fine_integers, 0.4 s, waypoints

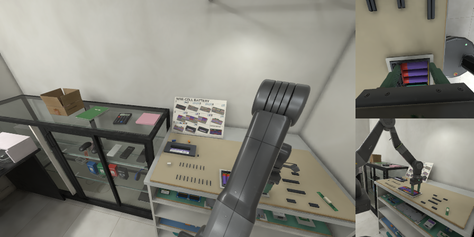R 508 -200 901, 0 1 -100, -99 -17 0, 69. Base. Camera -84 33 1552, 80 33 -50, 38 -93 0
50801,-20041,90115,-24016,20195,57,6877,0,0,0

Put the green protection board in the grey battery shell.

52062,-27817,92521,-24067,20245,94,3877,44,40,13
